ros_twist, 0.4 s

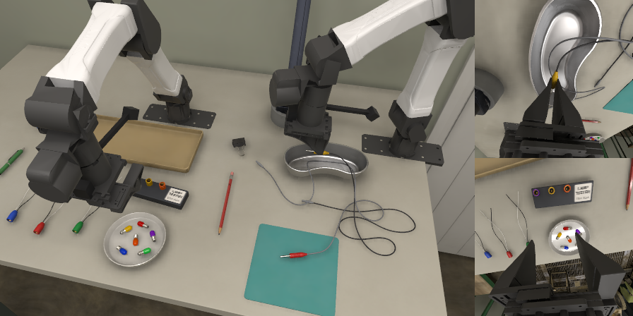R 398 -295 116, -8 2 -100, 1 100 2, 75. L 165 93 57, 1 -5 -100, 100 5 1, 9. Camera 807 43 705, -66 -16 -74, -22 98 -1

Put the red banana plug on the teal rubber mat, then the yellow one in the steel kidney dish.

right_twist: {linear: {x: 0.000, y: 0.000, z: 0.000}, angular: {x: 0.00, y: 0.00, z: 0.00}}
right_gripper: {position: 0.075}
left_twist: {linear: {x: -0.002, y: 0.021, z: -0.031}, angular: {x: 0.02, y: 0.01, z: -0.01}}
left_gripper: {position: 0.000}
